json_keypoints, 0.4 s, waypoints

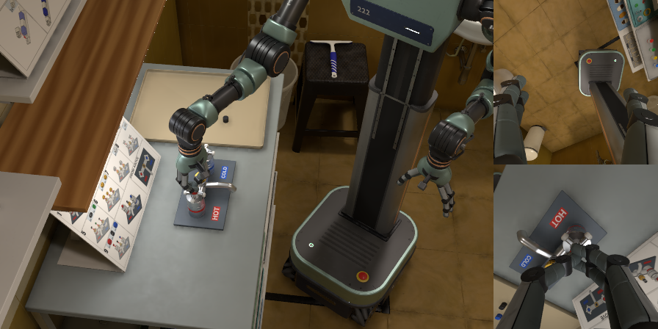R 604 -268 983, 0 0 -100, 96 -28 0, 0, tips 0 -1 143, 12 2 144, -12 2 145. L 244 249 970, -1 -2 -100, -7 -100 2, 126, tips 0 75 145, 12 -74 147, -12 -74 147. Base. Camera 1306 461 2244, -51 -40 -76, -61 79 -1
{"right": {"points": [603.5, -267.9, 1102.9, 594.1, -265.5, 982.9, 613.3, -271.1, 982.9], "thumb": [0.0, -1.1, 142.5], "index": [11.5, 1.9, 144.4], "middle": [-11.5, 1.7, 144.6]}, "left": {"points": [244.8, 251.6, 1089.9, 238.9, 176.5, 971.3, 248.4, 322.3, 968.5], "thumb": [0.0, 75.1, 145.4], "index": [11.5, -74.1, 146.5], "middle": [-11.5, -74.1, 146.5]}, "base": [0.0, 0.0, 0.000]}

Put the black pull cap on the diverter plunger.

{"right": {"points": [571.0, -283.4, 1128.3, 551.7, -278.3, 1008.3, 590.5, -289.2, 1008.3], "thumb": [0.0, -19.3, 145.6], "index": [11.5, 18.3, 146.5], "middle": [-11.5, 18.1, 146.6]}, "left": {"points": [244.1, 251.5, 1090.7, 238.1, 176.5, 972.0, 247.6, 322.3, 969.3]}, "base": [0.4, -0.1, 0.000]}
